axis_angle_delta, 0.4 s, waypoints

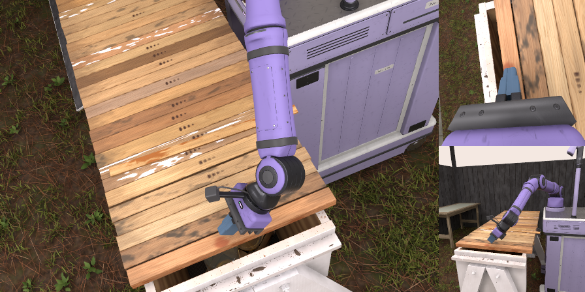R 653 701 358, 68 -1 -74, -1 -100 0, 0. Camera 699 1131 1281, -9 -57 -82, -93 35 -14

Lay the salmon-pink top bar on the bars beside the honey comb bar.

position: 0.0 -0.2 -0.6; rotation: -0.29 -0.21 0.93 0.2
